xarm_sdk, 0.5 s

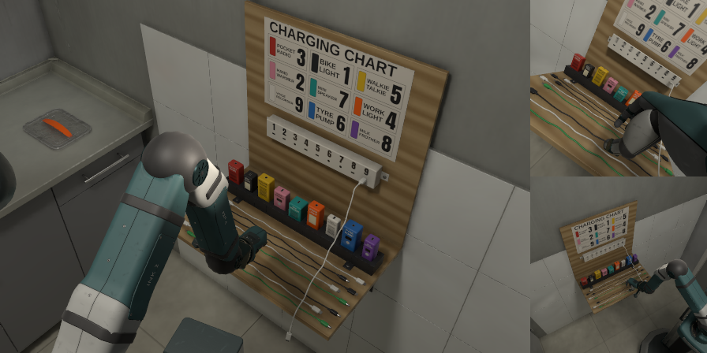R 45 -542 954, 14 -23 -96, -27 -94 19, 15, tips 15 26 125, 15 68 125, 7 43 74. Base. Camera -319 228 1989, 29 -68 -67, -92 -39 0
arm.set_servo_cartesian([44.5, -542.4, 954.4, 168.9, -11.2, -13.9])
arm.set_gripper_position(129)
arm.move_thumb(15.3, 25.9, 124.7)
arm.move_index(15.4, 67.7, 125.1)
arm.move_middle(6.5, 43.2, 74.4)
base.move(0.0, 0.0, 0.0)

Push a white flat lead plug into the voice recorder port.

arm.set_servo_cartesian([44.9, -542.9, 954.1, 168.9, -11.1, -14.0])
arm.set_gripper_position(128)
arm.move_thumb(15.3, 26.0, 124.7)
arm.move_index(15.3, 67.4, 125.1)
arm.move_middle(6.5, 43.4, 74.0)
base.move(-160.7, -23.2, 17.2)
